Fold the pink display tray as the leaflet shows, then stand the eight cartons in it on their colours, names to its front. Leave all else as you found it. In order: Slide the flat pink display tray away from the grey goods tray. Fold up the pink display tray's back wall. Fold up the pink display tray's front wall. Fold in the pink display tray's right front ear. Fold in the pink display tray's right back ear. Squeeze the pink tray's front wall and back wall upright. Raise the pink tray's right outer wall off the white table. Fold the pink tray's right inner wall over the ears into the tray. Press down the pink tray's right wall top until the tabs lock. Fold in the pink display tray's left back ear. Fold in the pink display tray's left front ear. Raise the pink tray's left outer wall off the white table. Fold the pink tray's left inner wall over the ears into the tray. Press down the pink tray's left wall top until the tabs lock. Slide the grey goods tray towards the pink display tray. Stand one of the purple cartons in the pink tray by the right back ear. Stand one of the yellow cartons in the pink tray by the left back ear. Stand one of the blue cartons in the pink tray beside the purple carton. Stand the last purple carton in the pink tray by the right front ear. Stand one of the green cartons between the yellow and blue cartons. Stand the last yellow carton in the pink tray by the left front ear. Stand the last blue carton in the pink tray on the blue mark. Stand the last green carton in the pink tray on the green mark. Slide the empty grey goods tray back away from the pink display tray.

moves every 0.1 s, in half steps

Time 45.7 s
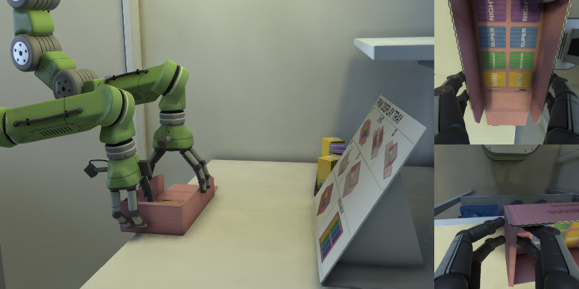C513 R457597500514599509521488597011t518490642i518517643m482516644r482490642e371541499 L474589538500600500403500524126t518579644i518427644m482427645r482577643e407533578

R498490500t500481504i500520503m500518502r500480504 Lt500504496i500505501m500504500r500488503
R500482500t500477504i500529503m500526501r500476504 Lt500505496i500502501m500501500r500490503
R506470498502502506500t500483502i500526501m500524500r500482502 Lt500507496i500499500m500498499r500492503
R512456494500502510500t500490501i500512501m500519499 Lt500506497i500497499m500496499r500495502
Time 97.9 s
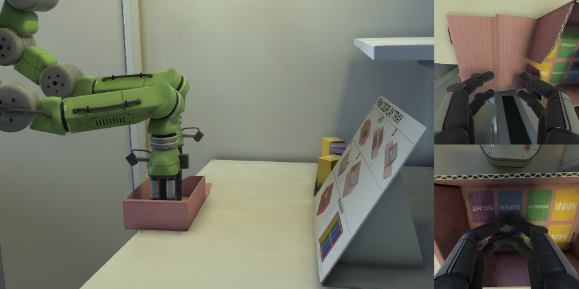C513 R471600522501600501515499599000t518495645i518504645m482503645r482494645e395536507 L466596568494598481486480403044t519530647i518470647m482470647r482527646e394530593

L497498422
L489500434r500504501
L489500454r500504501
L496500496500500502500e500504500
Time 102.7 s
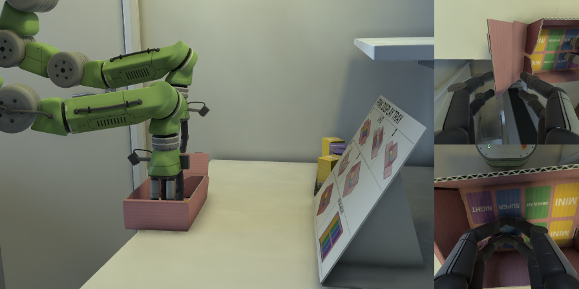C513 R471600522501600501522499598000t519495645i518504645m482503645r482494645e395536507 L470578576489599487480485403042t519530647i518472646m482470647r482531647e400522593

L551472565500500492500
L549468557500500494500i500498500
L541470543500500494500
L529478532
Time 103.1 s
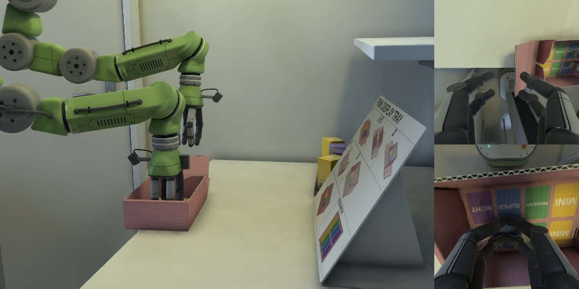C513 R471600522501600501522499598000t519495645i518504645m482503645r482494645e395536507 L479571588493599486479485403044t519530647i518470646m482470647r482531647e407520596

L514488516
hold
L502500498
hold
L502504500500500498500
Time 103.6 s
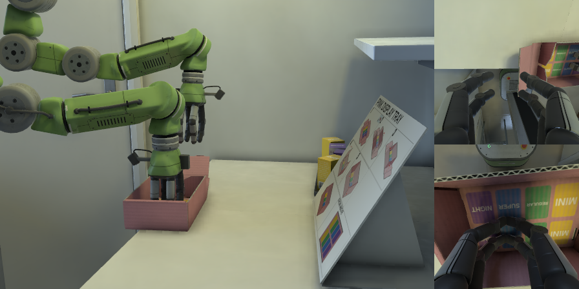C513 R471600522501600501522499598000t519495645i518504645m482503645r482494645e395536507 L481571589493599487479486403044t519530647i518470646m482470647r482531647e409519596

L506516516498498498500
L513532532496494498500
L519554542496492496500
L521574542496490496500
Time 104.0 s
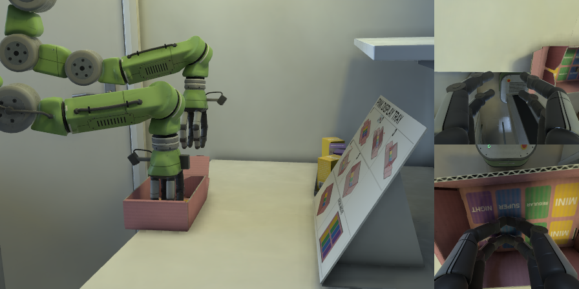C513 R471600522501600501521499598000t519495645i518504645m482503645r482494645e395536507 L482575594495599484482484403044t519530647i518470646m482470647r482531647e410522598

L512586520
L506584490
Re498502500 L499548452506500496500e488530482
L495504424510500496500
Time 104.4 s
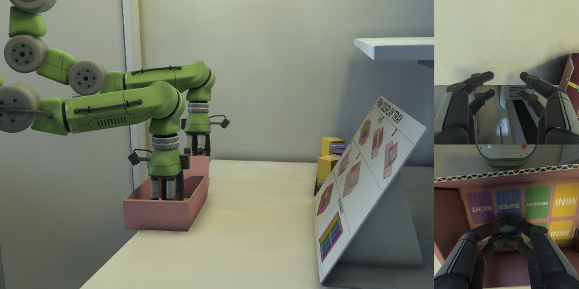C513 R471600522501600501522499598000t519495645i518504645m482503645r482494645e395536507 L485593596496598483485483403044t519530647i518470646m482470647r482531647e410529598

L493476414516500496500
L493466414518500498500t500500499
L495464416516500502500
L499468418514500506500
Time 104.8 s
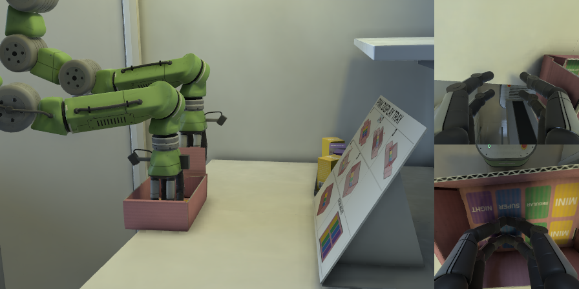C513 R471600522501600501521499598000t519495645i518504645m482503645r482494645e396536507 L483586576499600496485496401044t519530646i518470646m482470647r482531647e408527591

L501476422504500510500
L499486426494500512500
L499496434486498512500
L497502440478498512500r500503500
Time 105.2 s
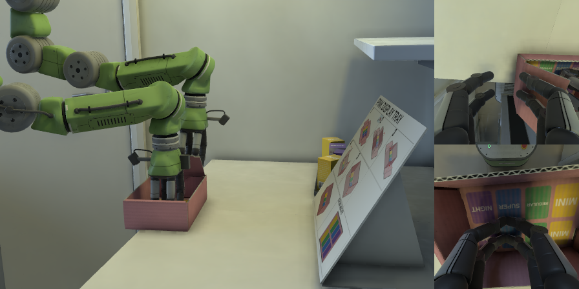C513 R471600522501600500522499598000t519495645i518504645m482503645r482494645e396536507 L483583561491599495486493401040t519526645i518470646m482470647r482526647e414521586

L495512444474498510500r500505500
L493522452476498508500t500509503r500508501
L493530468t499512504r500508501
L496534486498500502500t499511503r500502500
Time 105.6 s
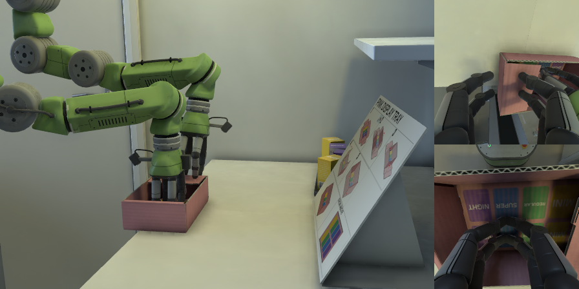C513 R472600521501600500521499598000t519495645i518504645m482503645r482494645e396536507 L482585552486597480488479403041t519527646i518470646m482470647r482530647e417521585

L498524496r500499500
hold
Lt500501500
Lt501499500
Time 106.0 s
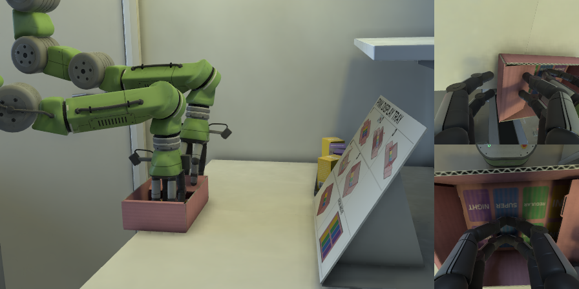C513 R472600521501600501521499598000t519495645i518504645m482503645r482494645e396536507 L482589551485597481488479403049t518535647i518470646m482470647r482531647e417522585

L498502500502500500500t501500500i500502500m500503500r500497500
L500508500t500499499i500505500m500506500r500495500
L500514502504502500500r500495500
L500518506i500505500m500506500r500499500
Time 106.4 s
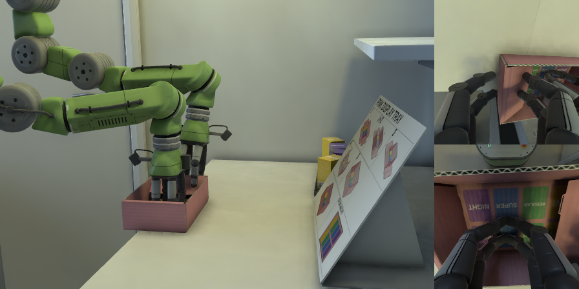C513 R472600521501600501521499598000t519495645i518504645m482503645r482494645e396536507 L482590551485597482487480403045t518534647i518473646m482475647r482528647e417523584

L500520506506500500500i500504500m500506500
L500522506i500504500m500506500r500501500
L500520506506500500500i500504500m500506500
L500518508506500498500i500504500m500506500
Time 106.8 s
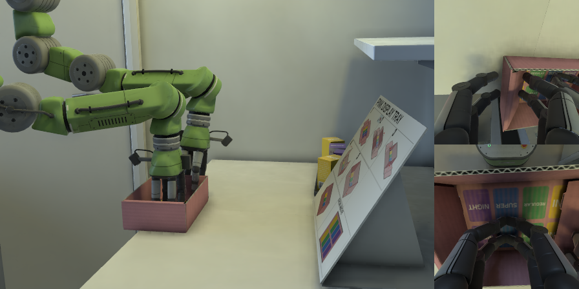C513 R472600521501600501521499598000t519495645i518504645m482503645r482494645e396536507 L482594553486598485487483402040t518534646i518478646m482482647r482530647e418524584

L500512506i500504500m500506500
L500508506504500500500t501500500i500504500m500506500
L502504506506500500500i500504500m500506500
L500504506506502500500i500504500m500506500r500499500
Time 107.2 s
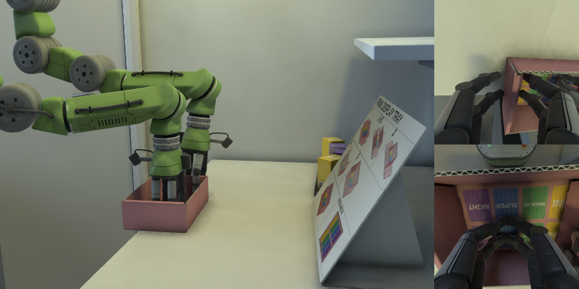C513 R472600521501600501521499598000t519495645i518504645m482503645r482494645e396536507 L482595554486598488487486402036t519535646i518483646m482489647r482531647e418524584

L500502506i500504500m500506500r500499500
L500500506504500500500i500504500m500506500r500499500
L500498504i500504500r500499500
L500496502t499500500i500504500
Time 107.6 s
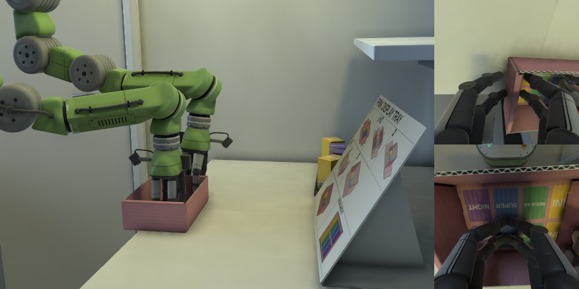C513 R472600521501600501521499598000t519495645i518504645m482503645r482494645e396536507 L482595554486598490486488402033t519536647i518487646m482494647r482532647e418524584

L500496502i500504500
Li500505500r500499499
L500498502i500505500
Lt501500500i500505500r500499499
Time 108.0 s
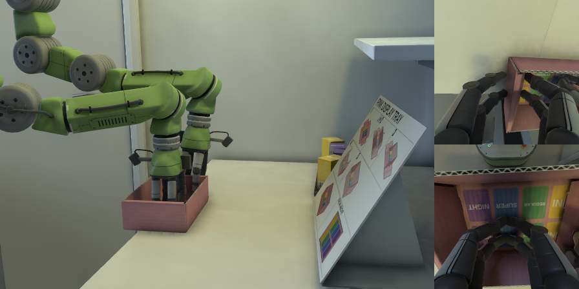C513 R472600521501600501521499598000t519495645i518504645m482503645r482494645e396536507 L482594555486598490486488402029t518537647i518493647m482495647r482534647e418524584

Lt501499500i500501500m500503499r500498500
L500504500t500485497i500516491m500520489r500479495
L500508500t500471492i500531479m500535476r500462486
L500510500t500464487i500537469m500542465r500452477
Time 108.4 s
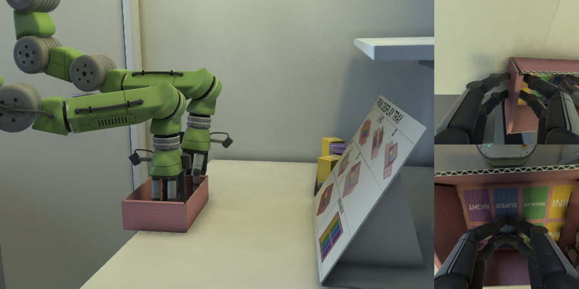C513 R472600521501600501521499598000t519495645i518504645m482503645r482494645e396536507 L482595555486598490486488402015t518531646i518500643m482499645r482528645e418524584

L498510498t500470489i500532474r500457479
hold
hold
Lt500481492i500529476r500466483
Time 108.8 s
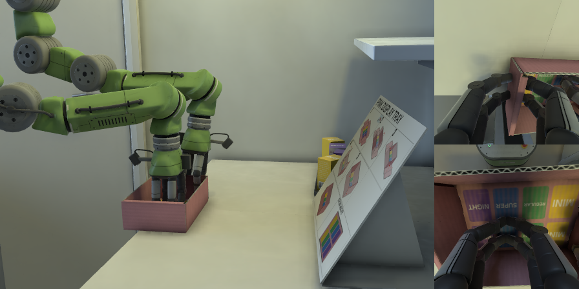C513 R472600521501600500521499598000t519495645i518504645m482503645r482494645e396536507 L482596555486598490486488402003t518523643i518504641m482502644r482521643e418524584

hold
R492516498t500528481i500460468m500460468
R490506498t500516490i500473482m500474482r500527483 L500504494
R490494498t500490500i500505498m500506498r500496498 L500502494
R492478498t500476501i500529501m500530501r500473501
